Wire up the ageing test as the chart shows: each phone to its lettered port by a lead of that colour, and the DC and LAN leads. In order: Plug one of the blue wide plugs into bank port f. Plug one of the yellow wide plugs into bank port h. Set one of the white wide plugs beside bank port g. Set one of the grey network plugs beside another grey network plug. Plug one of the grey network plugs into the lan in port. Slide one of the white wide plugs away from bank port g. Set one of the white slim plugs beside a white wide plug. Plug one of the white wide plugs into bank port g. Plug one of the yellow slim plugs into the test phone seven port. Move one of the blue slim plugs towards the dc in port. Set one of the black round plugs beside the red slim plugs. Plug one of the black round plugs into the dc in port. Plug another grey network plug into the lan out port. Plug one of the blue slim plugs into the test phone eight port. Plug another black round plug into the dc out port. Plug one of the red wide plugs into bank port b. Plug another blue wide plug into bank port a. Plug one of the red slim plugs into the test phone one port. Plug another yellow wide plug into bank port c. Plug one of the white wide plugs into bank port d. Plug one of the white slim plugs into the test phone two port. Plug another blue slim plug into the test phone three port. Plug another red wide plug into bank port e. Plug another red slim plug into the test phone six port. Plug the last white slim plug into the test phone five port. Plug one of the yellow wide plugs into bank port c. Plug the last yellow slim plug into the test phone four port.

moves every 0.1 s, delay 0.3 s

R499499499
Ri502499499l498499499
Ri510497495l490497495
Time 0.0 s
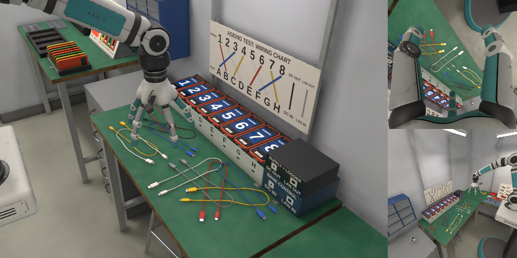C535 R477636448500600500450500587158t500410647i585472647m553573647r447573647l415472647e393529412

Ri519494489l481494489
Ri518494489l482494489
Ri516495489l484495489
Ri512496491l488496491
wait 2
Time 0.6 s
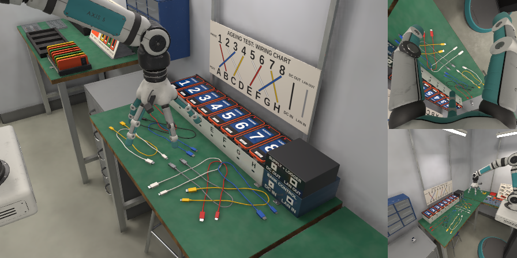C535 R477636448500600500450500587158t500410647i603466637m553573647r447573647l397466637e393529412

hold
B503497500
B512490500
B523481501
B533473501
B540466501
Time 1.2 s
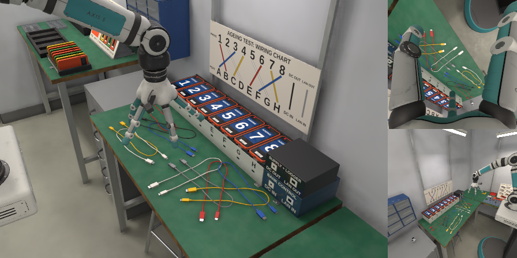C535 R478636448500600500450500587158t500410647i612464630m553573647r447573647l388464630e394529412

B544463501
B545462501
B543464500
B537469500
B529476501
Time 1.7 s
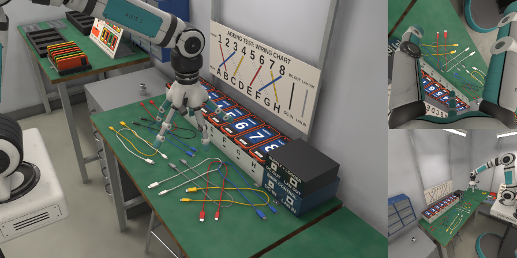C535 R501636444500600500450500586158t500410647i612464630m553573647r447573647l388464630e417529408

B519484501
B508493500
hold
hold
R500500500
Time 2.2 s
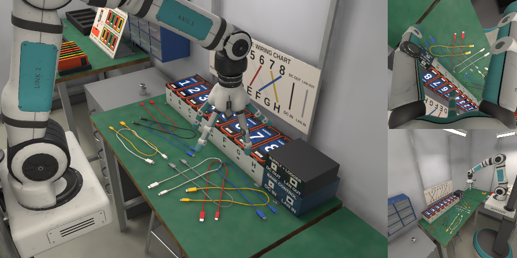C535 R524636441500600500449500586158t500410647i612464630m553573647r447573647l388464630e439529404

hold
hold
hold
hold
R500501499500501500500
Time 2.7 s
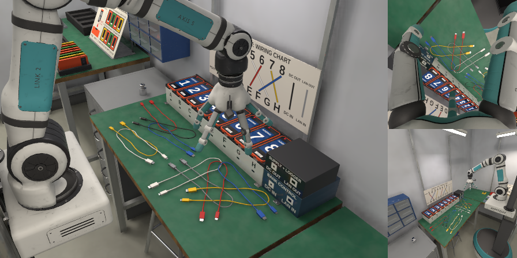C535 R524636441500600500449500586158t500410647i612464630m553573647r447573647l388464630e440529404

R502504499500503500500t500502500m499499500r501499500
R503507498500505500500t500502501m499498501r501498501
R504509497500507500500t500509503i499500501m495493503r505493503l501500501
R505511498500508500500t500502500i501500499m499498500r501498500l499500499
R505511498500508500500t500502499m499498499r501498499
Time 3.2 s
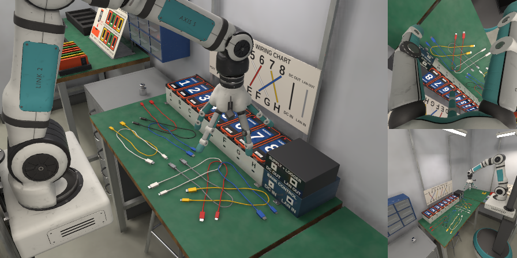C535 R525637441500600500451500587158t500411647i612464630m553572647r447572647l388464630e441529404

R505511498500508500500t500500498m500500498r500500498
R505511498500509500500t500502499m499498499r501498499
R506511498500509500500t500503499m498497499r502497499
R506511497500508500500t500504500m497497500r503497500
R506511497500508500500t500504500m497496500r503496500
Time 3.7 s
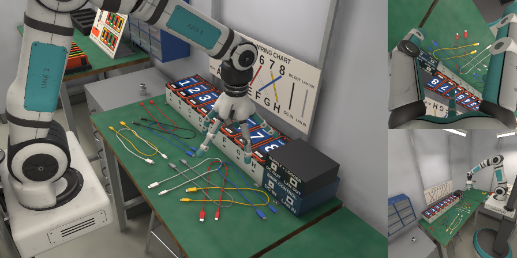C535 R527643440499600499464500593152t500416647i611464631m550568647r450568647l389464631e446531406

R505511498500509500500t500503500m497496500r503496500
R505511498500509500500t500503500m497496500r503496500
R505512498500508500500t500504500m497496500r503496500
R505512498500508500500t500503500m497496500r503496500
R505511498500508500500t500504500m497496500r503496500
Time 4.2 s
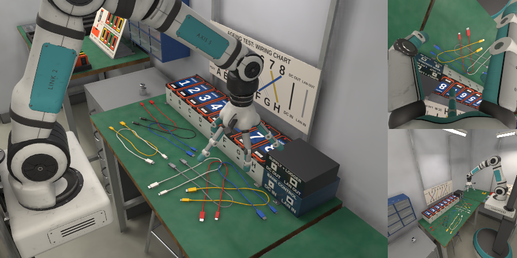C535 R531649440499600499480500598140t500421647i611464631m546563647r454563647l389464631e451533408

R505511498500508500500m497496500r503496500
R506511498500508500500t500504500m497496500r503496500
R506511498500509500500m497496500r503496500
R506511498500509500500t500505500m497496500r503496500
R505512498500508500500m497496500r503496500
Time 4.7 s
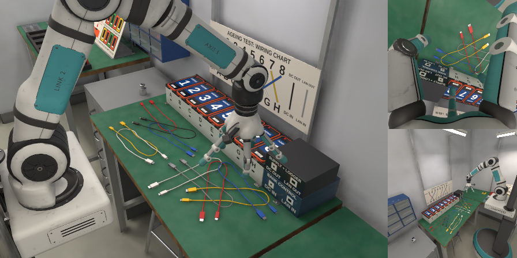C535 R534656439498600499495501600126t500427647i611464631m541557647r459557647l389464631e457536409

R505511498500508500500t500505500m497496500r503496500
R505511498500508500500m497496500r503496500
R505511498500508500500t500505500m497496500r503496500
R505512498500509500500m497496500r503497500
R505511498500509500500t500505500m497496500r503496500
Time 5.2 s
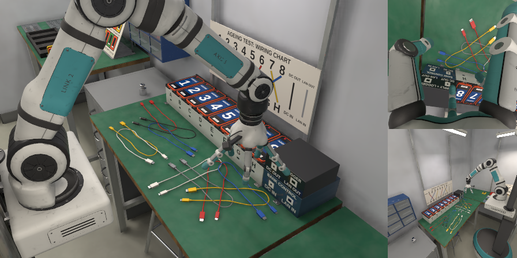C535 R537663439497600499511501599113t500433647i611464631m537551646r463551646l389464631e462539411

R506511498500508499500t500507500
R506511498500508499500t500504500m497496500r503496500
R505511498500508500500t500505500r502496500
R505511498500508500500t500505500m497496500r503496500
R505511498500508499500t500505500m497496500r503496500
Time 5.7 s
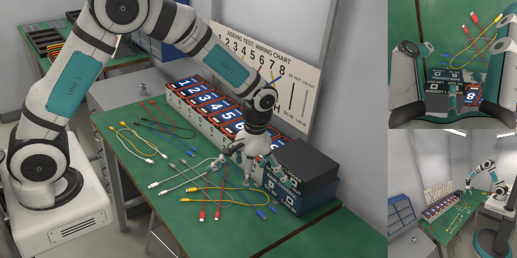C535 R541669438497600499527501596099t500441647i611464631m533545646r467546646l389464631e467542412

R505512498500508499500t500505500m497496500r503496500
R505511498500508500500t500505500m497496500r503496500
R505511498500509500500t500505500m497496500r503496500
R505511498500509499500t500505500m497496500r503496500
R506511498500508499500t500505500m497496500r503496500
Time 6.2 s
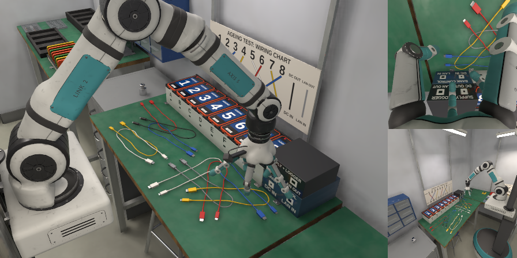C535 R543675438498600500540501592086t500448647i611464631m530541647r470541647l389464631e472546413

R506511498500508499500t500505500r502497500
R505511498500508500500t500504499m498497499r502497499
R504512498500508500500t500512496i499500501m494491497r506491497l501500501
R505511498500508499500t500502500i502499498m499498500r501498500l498499498
R506511498500508499500t500502501m498498501r502498501
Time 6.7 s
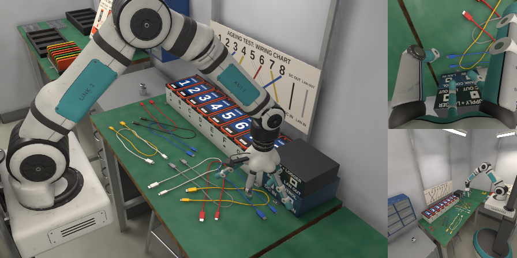C535 R547682437498600500555501583070t500456647i611464631m525535647r475535647l389464631e477550414

R506511499500508499500t500500502m499499502r501499502
R505512499500509499500t500503501i501500499m498497501r502497501l499500499
R505511498500509499500t500504500m497496500r503496500
R505511498500508500500t500505500m497496500r503496500
R505511498501508500500t500505500m497496500r503496500
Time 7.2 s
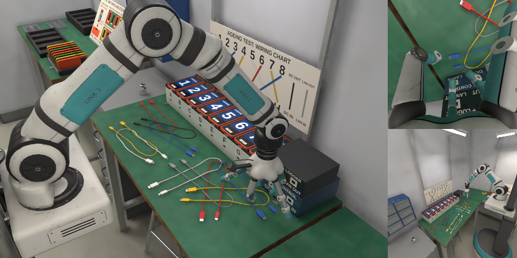C535 R550689436499600500568501574059t500462646i613463629m522530646r478530646l387463629e482555415

R505511498501508499500t500504500m497496500r503496500
R505511498500508499500t500505500m497496500r503496500
R505511498500508499500t500505500m497496500r503496500
R505510498500508500500t500505500m497497500r503496500
R504507499500506500500t500504498i501500499m497496498r503496498l499500499
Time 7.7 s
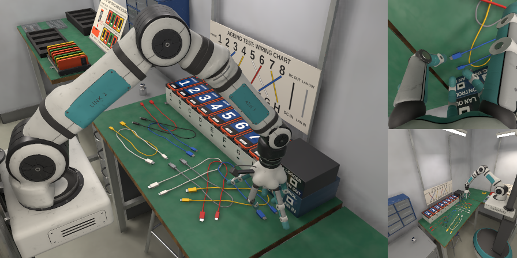C535 R554696436499600500578500562045t500469646i611464631m518524647r482525647l389464631e486560415

R502505499500503500500t500509496i498500501m494492496r506492496l502500501
R501501499500501499500t500501500i502499498m499499500r501499500l498499498
Rt500502499i502499498m499498499r502498499l498499498
Rt500496503m503503502r497504502
Rt500497502i503499497l497499497
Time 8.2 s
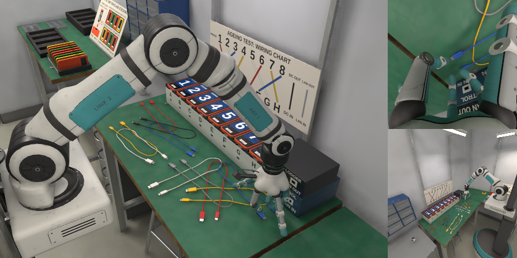C535 R556701435499600500585500552028t500478645i610465632m513518645r487518645l390465632e489564415

Ri503499497l497499497
hold
Ri503499497l497499497
hold
R499499499
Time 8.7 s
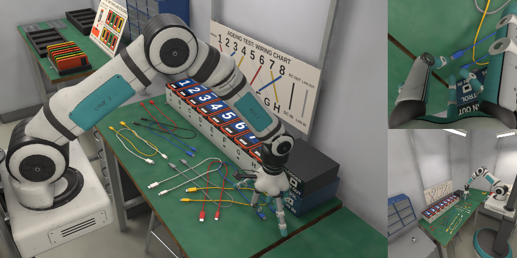C535 R556701435500600500585500552033t500476647i611464631m514519646r486520646l389464631e489564415

R498499499
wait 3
R498503503500502500500
R496507507500504500500
R494512511500505500500
R493515512500505500500
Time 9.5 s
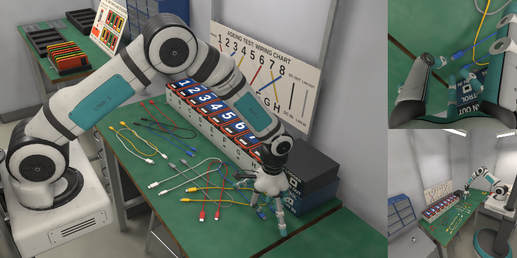C535 R556701435500600500586500552033t500476647i611464631m514519646r486520646l389464631e489564415

R493514511500504500500
R495511508501504500500
R497509504
R499507501
R500506499
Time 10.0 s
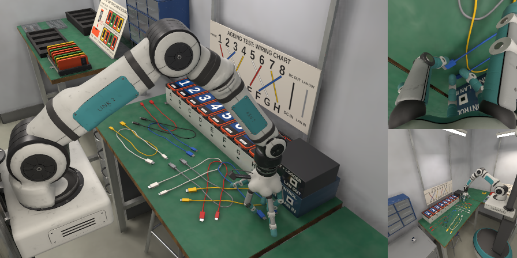C535 R553708441500600500590500544033t500476647i611464631m514519646r486520646l389464631e490568419

R499506499
R499505499
R499503499
hold
Rm500501500
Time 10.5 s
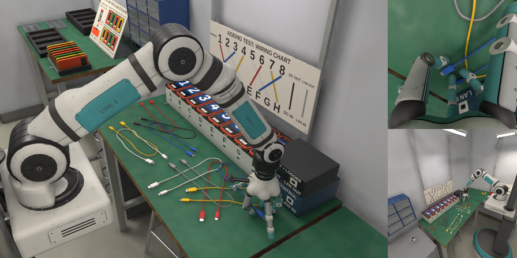C535 R553712442500600500590500543033t500476647i611464631m514519646r486520646l389464631e491570420

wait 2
R499502499
R499501499
R499500499
R499499499t500501500m499499500r501499500
Rt500505500m497496500r503496500
hold
Rt500505500m497496500r503496500
Rt500505500m497496500r503496500
Rt500505500m497496500r503496500
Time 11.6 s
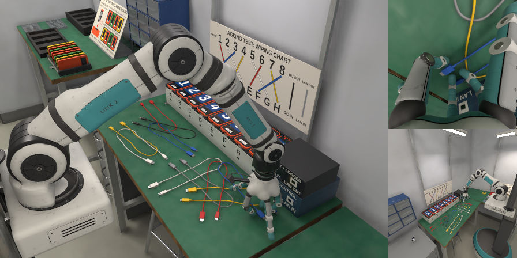C535 R553712442500600500590500543030t500477647i611464631m513519646r486519646l389464631e492571420

Rt500505500m497496500r503496500
Rt500501500m497496500r500499500
Rm497496500
Rt500499499r500500499
Rt500509495i500500499m497495496r505493496l500500499
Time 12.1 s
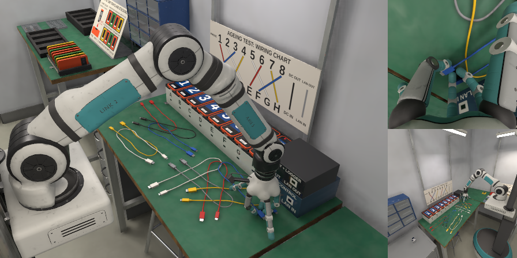C535 R553712442500600500590500543016t500484647i611464631m509513647r490514647l389464631e491570420

Rt500517491i498501502m494491492r509489493l502501502
Rt500518491i495502504m493490492r509487492l505502504
Rt500513493i494502505m494492494r507489493l506502505
Rt500514492i494502505m494491494r508487492l506502505
R500500500t500510494i494502505m496494496r506490494l506502505
